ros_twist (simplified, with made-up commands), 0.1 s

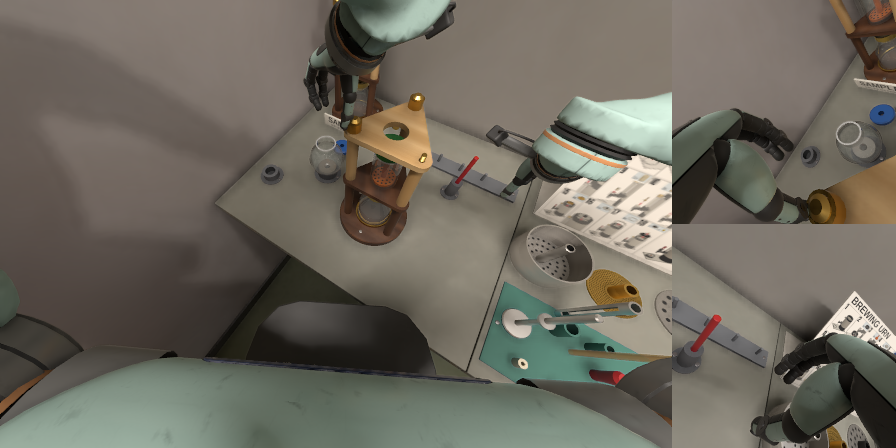R 408 -312 972, 0 0 -100, 65 -76 -1, 45, tips 13 11 104, 20 68 106, 6 69 106. L 454 31 1081, 0 0 -100, -70 -71 0, 47, tips 7 -8 104, 20 -68 105, 5 -68 105. Base. Head 4 55. Camera 138 4 1322, 44 4 -90, 7 -100 -1

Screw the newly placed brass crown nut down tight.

right_twist: {linear: {x: 0.003, y: 0.004, z: 0.000}, angular: {x: 0.00, y: 0.00, z: 0.00}}
right_gripper: {position: 0.045}
right_thumb: {thumb_x: 0.000, thumb_y: 0.000, thumb_z: 0.000}
right_index: {index_x: 0.000, index_y: 0.000, index_z: 0.000}
right_middle: {middle_x: 0.000, middle_y: 0.000, middle_z: 0.000}
left_twist: {linear: {x: 0.026, y: -0.047, z: -0.003}, angular: {x: 0.00, y: 0.00, z: 0.00}}
left_gripper: {position: 0.041}
left_thumb: {thumb_x: 0.010, thumb_y: -0.013, thumb_z: -0.003}
left_index: {index_x: 0.000, index_y: 0.000, index_z: 0.000}
left_middle: {middle_x: 0.000, middle_y: 0.000, middle_z: 0.000}
cmd_vel: {linear: {x: 0.000, y: 0.000}, angular: {z: 0.00}}
head: {pan: 0.00, tilt: 0.00}
